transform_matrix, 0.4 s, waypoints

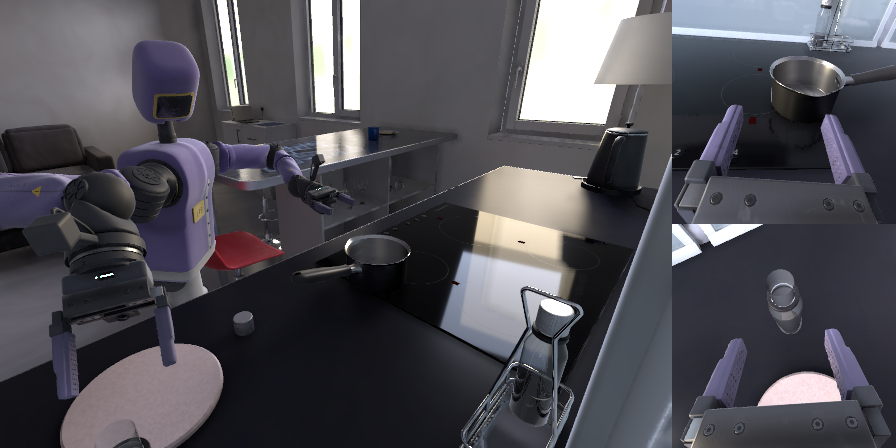R 253 -570 171, 34 -66 -67, -89 -46 -1, 68. L 442 4 116, 67 -74 -7, -75 -66 -5, 68. Camera 461 -798 407, -3 92 -39, 100 3 -2
right matrix: 0.305 -0.888 0.344 0.253 -0.598 -0.459 -0.657 -0.570 0.741 -0.005 -0.671 0.171; gripper: 0.068
left matrix: 0.010 -0.747 0.665 0.442 -0.088 -0.663 -0.743 0.004 0.996 -0.051 -0.072 0.116; gripper: 0.068

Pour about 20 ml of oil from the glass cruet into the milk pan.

right matrix: 0.305 -0.888 0.343 0.253 -0.599 -0.459 -0.656 -0.570 0.740 -0.006 -0.672 0.169
left matrix: 0.061 -0.706 0.706 0.444 -0.063 -0.709 -0.703 0.008 0.996 -0.001 -0.088 0.110
